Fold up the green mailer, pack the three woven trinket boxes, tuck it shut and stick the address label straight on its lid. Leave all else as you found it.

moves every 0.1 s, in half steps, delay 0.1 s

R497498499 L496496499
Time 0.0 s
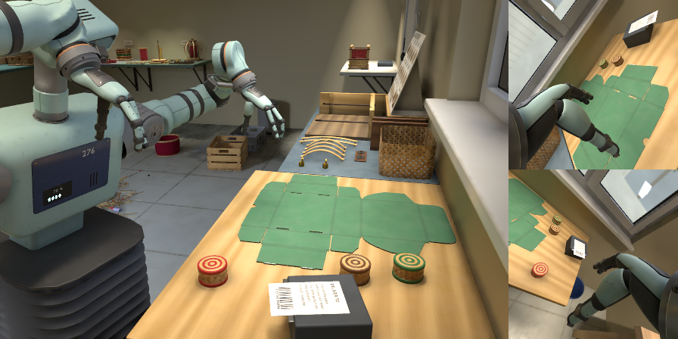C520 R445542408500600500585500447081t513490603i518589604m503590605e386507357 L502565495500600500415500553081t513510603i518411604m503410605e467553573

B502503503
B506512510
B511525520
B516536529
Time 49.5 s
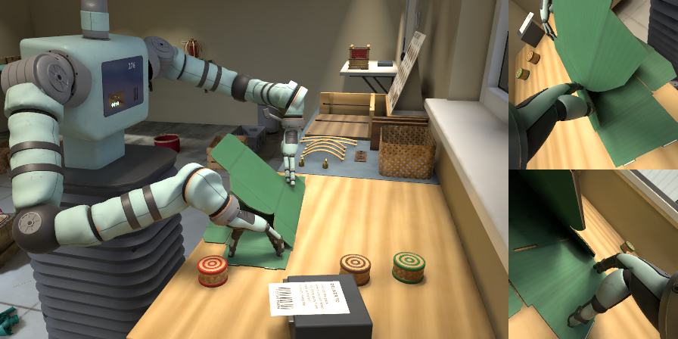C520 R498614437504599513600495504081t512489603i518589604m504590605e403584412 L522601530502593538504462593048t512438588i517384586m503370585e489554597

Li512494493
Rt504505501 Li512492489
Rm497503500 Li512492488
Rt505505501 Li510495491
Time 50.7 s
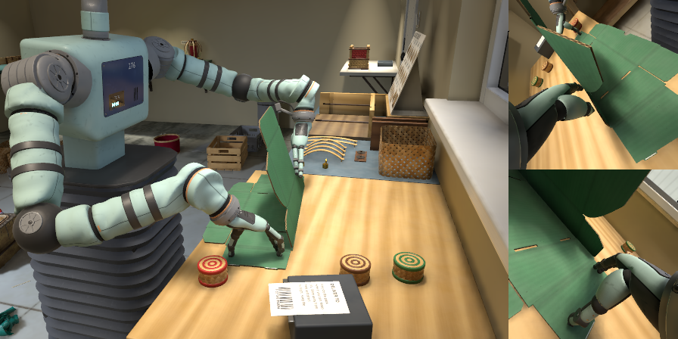C520 R498614437503599513600496505081t512490602i518589604m504590605e403584412 L530596529503597522511478597047t512438588i514387588m503370585e489554597

L551488490488472502500i511492493
L557502509496470499500i512493493
L561512541499476498500i507493492
L548510571500482500500i500498497
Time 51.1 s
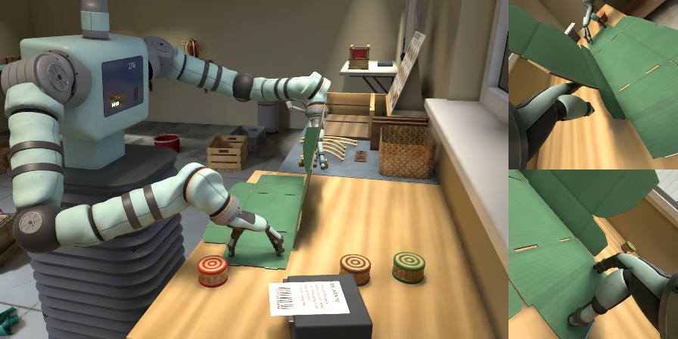C520 R498614437503599513600496505081t513490602i518589604m504590605e403584412 L542594530499599514493486599050t512438588i525380582m503370585e490554595

L524502589500486500500i497499498
Rm497501502 L484492581497490499500i497499499
R498520501 L441480559495494497500i498497497
R496492501501500504500 L415472542493494498500
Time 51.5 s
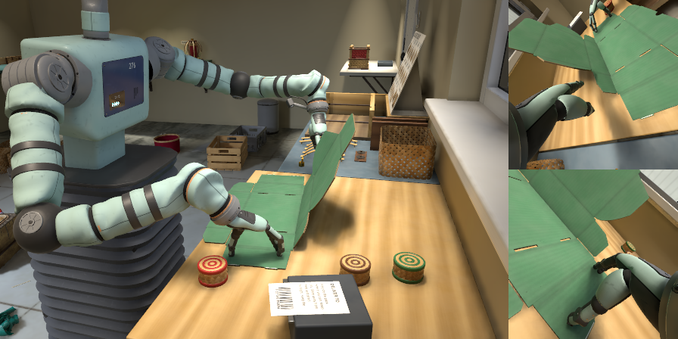C520 R498614437503599513600496505081t514490603i518589604m503590605e403584412 L543594548498599512483488598050t512438588i523379582m503370585e486553605

R493452504501498504500m497501501e509488489 L408472533492496501500i499499499
R485430511499488498500t498499501m500499500 L433478521494498502500i500499499
R469442520497476490500t496497500m502499499 L468488510
R460462527496470489500t496497500
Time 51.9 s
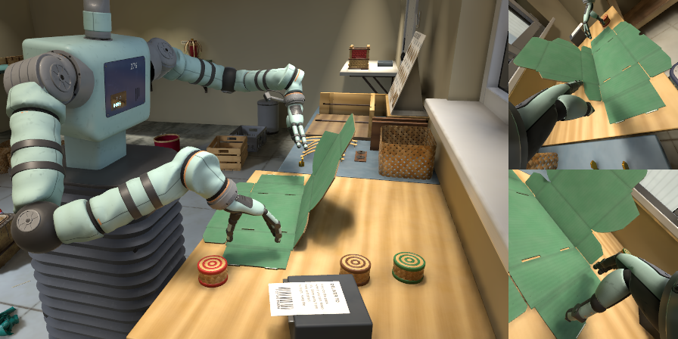C520 R496604439504599512599494512081t516491604i518589604m501590606e404582409 L528589554499600507481493598051t512438588i522378580m503370585e474551624

R458476528496468487500
R462484527496468487500 Li500501501
R463486529496470487500t499500500
R462484527498470486500m501500500 Li500501501
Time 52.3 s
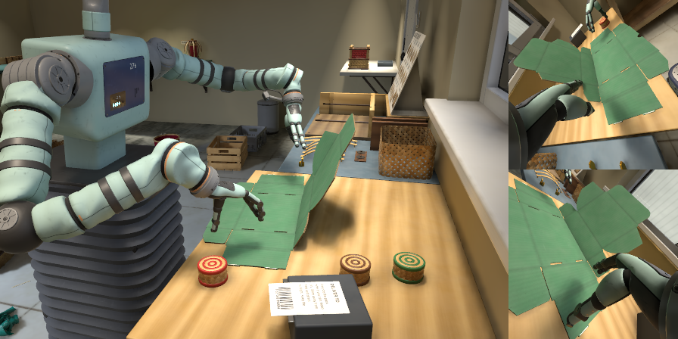C520 R487599445512599510592485535081t513489603i518589604m503590606e397580406 L527589554499600507481493598051t512438588i522378580m503370585e474550624

R462484527498468486500e473498496 Li500501501
R473488519498478492500
R488496508499492498500 L497498499
hold
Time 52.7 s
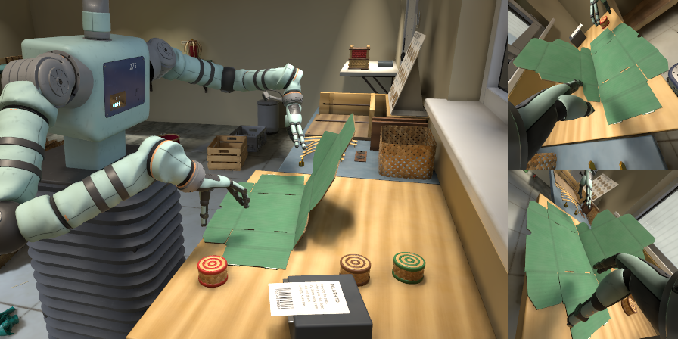C520 R481597450518598511583479552081t513489603i518589604m504590606e391579404 L527589554499600507481493598050t512438588i522380581m503370585e474551624

hold
R498498501500500500500
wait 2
R498498501
L498498501
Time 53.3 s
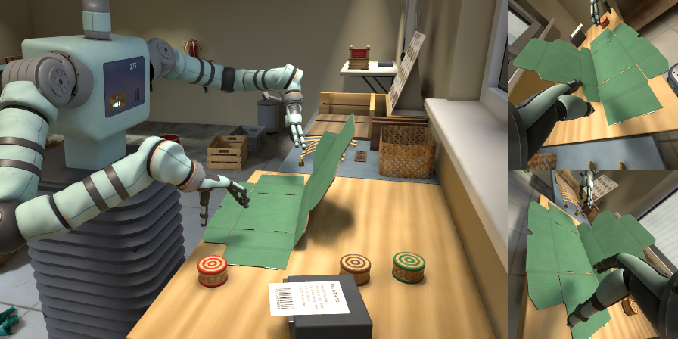C520 R481597450518598511583479552081t513489603i518589604m504590606e390579404 L527589554498600507481493598050t512438588i522380582m503370585e474551624

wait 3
Ri499500500m500493500
Ri497500500m500472494
Ri496500500m501451473
Ri496500500m501457460
Rm502476465
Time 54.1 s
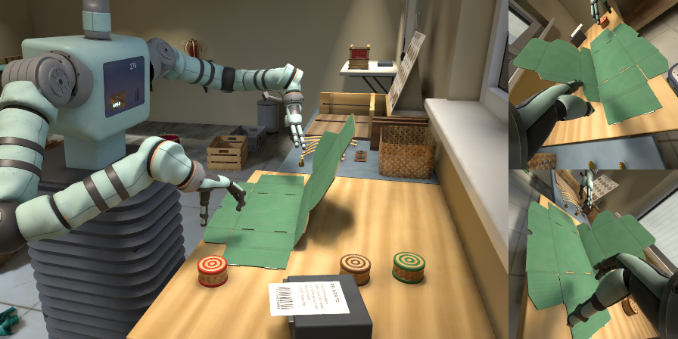C520 R481597450518598511583479552073t513489603i515589604m503560598e391579404 L527589554498600507481493598050t512438588i522380582m503370585e474551624

hold
Rm500499493
hold
hold
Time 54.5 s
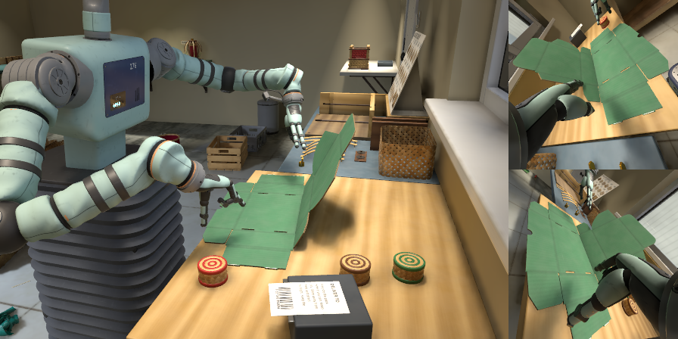C520 R481597450518598511583479552060t513489603i513588604m505537563e391579404 L527589554498600507481493598050t512438588i522380582m503370585e474551624

Lt501508506i499505506m500502502
Lt500529516i498513513m500513512
Lt500554517i496521517m500526517
Lt498560509i497522515m500533515
Lt499543501i497520511m500527509
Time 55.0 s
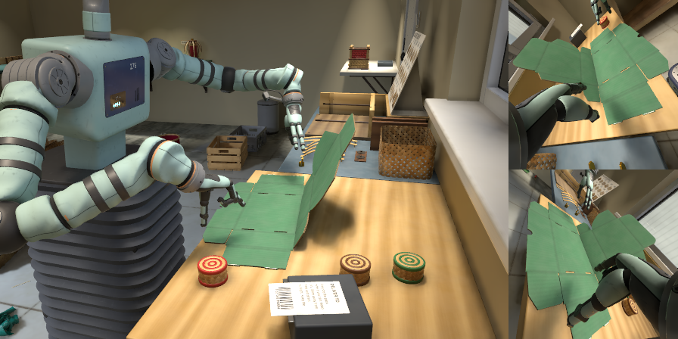C520 R481597450518598511583479552060t513489603i513588604m505537563e391579404 L527589554498600507481493598063t512462603i520391593m503383596e474551624

Lt498526497i499512506
Lt499513497
Lt502508498
R495500510501502497500t500504501i500496501 L496498487499502498500t502500500i500504501m500505500
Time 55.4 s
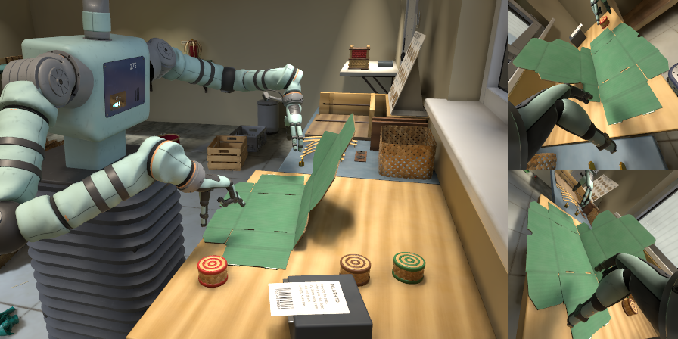C520 R481597450518598511583479552060t513489603i513588604m505537563e391579404 L527589554498600507481493598081t511507604i518410604m503409605e474551624

R487504538504512492500t500508501i500491498 L488500447498508494500t502494502i500503501m500502500
R478506562505520488500t500511497i500488492 L480502412497514490500t501498501m500504500
R476506570507522487500t500513491i500490489 L478504398494516489500i500501500
R478508570507522487500t500512487i500492488 L478504398494516487500
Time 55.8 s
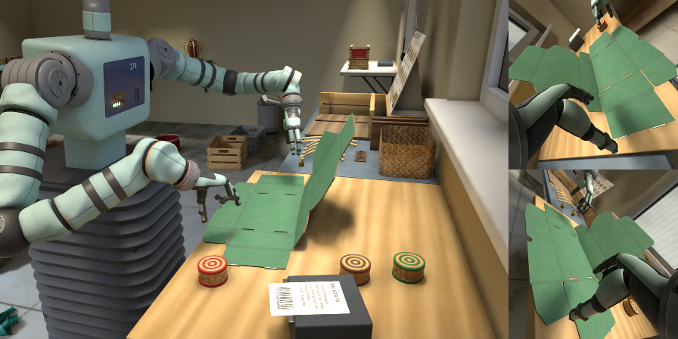C520 R479598458523597511586474544047t513497604i513577604m505537563e387585411 L525590543503600506486494599080t513506605i518413605m504412605e477554619

R481512565505518488500i500497494e463552596 L476504398494516487500e523536432
R485516557503516489500t500504494i500497496e461540590 L476504398496516489500
R488520550503512491500t500502500i500498499e465526576 L478504398496516489500
R491520545503510491500t500499500i500500499e470518564 L478508398494516489500
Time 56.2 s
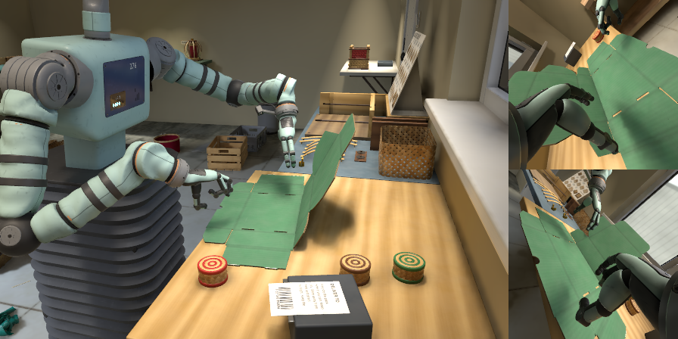C520 R475601472534594511588465530032t513509592i513569592m505537563e379597431 L521592520512599502498498600080t513507604i518415605m504414605e483560604

R493520544501508491500t500500499e472512557 L480514404494516489500
R492522542502508493500i500501500 L481524420495514491500
R492524542502508493500t500501499 L488542449496508493500
R493522544501506491500i500499500 L493558477
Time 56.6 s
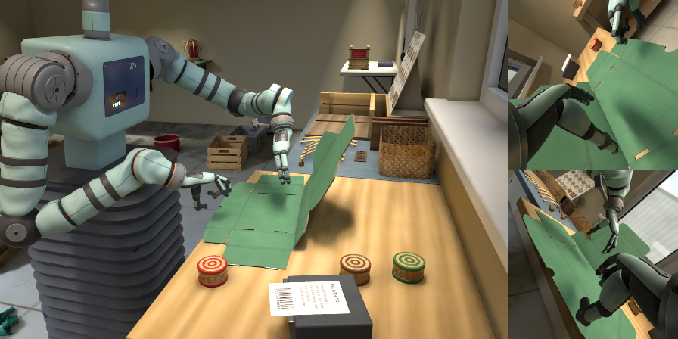C520 R474606482540591510588459523031t513509591i513569591m505537563e372600445 L517596499519598497510501599080t513507604i518414605m504414605e485566589

R493522544501506491500e482502535 L496562495
R493520538502506493500e488500521 L498556501
R496510520e497500509 L499530503
R497500505e501500502
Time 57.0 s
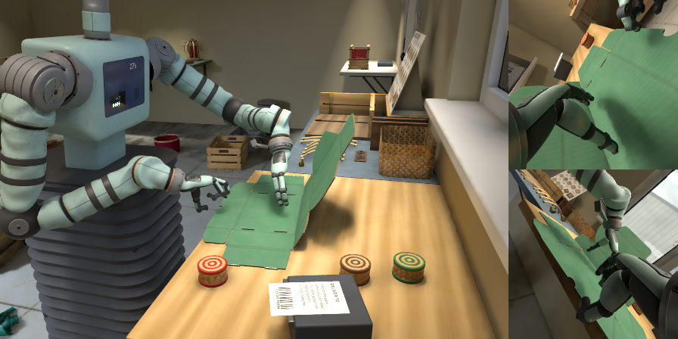C520 R473612491546588509587453518030t513510591i513568591m505537563e367600453 L517609496520598496511502599080t513507604i518414605m504414605e481573585

Re501500497
hold
hold
R504518499500502500500 L498510501
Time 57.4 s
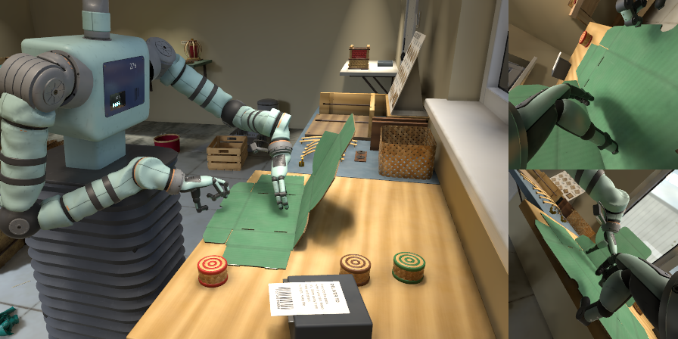C520 R473612492546588509586453518030t513510591i513568591m505537563e367600454 L517610496520598496511502599080t513507604i518414605m504414605e481573585

R510536497 L499522498
R522528495 L499526498
R531512492 L498524501502502499500
R529490493501500502500e543506478 L499520503t500499500
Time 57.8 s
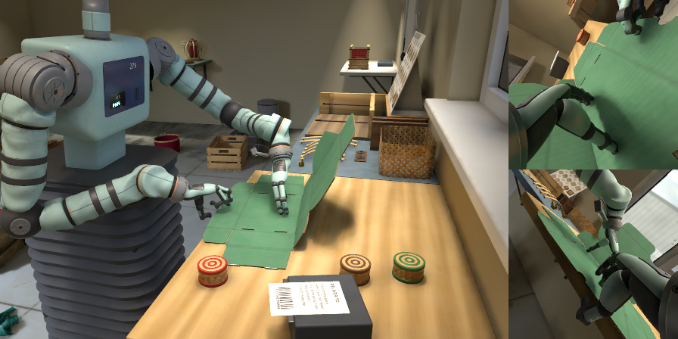C520 R476618491546588509587453517030t513510591i513568591m505537563e369600454 L517614496520598495511502599081t513508604i518414605m504414605e479574585

R525474492499500504500e547506468
R521464487498500513500e548506479 Li502500501
R516458484497500518500e549506495 Lt502498501i503500501
R517456482498500513500e541504497
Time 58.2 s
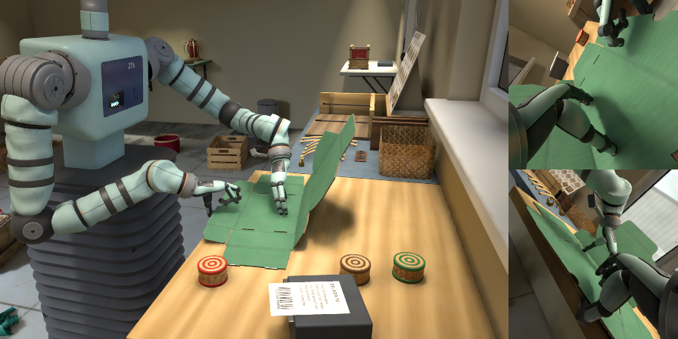C520 R481614489542590508589457517031t514509591i513568591m505537563e379601449 L516614496521598495512502599081t511508604i515414605m503414605e479575584

R520456477t498502499 Lt503497501
R524458476t497502499 Li504501501
R524464478t496503498 Lt503497501
R518476484t495503498
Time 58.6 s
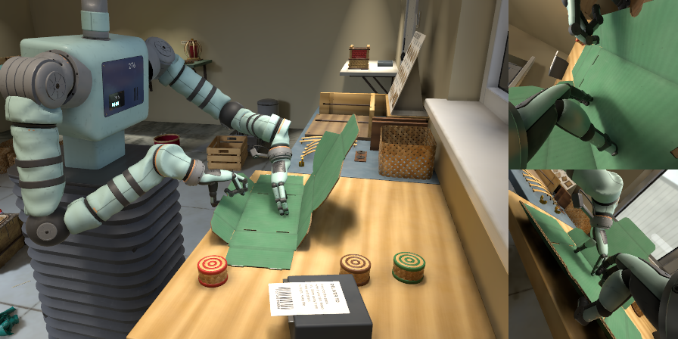C520 R485606485537593508591462518032t516508592i513568591m505537563e387602448 L517614495521598496511502599081t511508604i516414605m503414605e480574584

Rt495503498 Li505502501m502500501
Lt504496501
Li505502501
Ri500499500 Li505503501
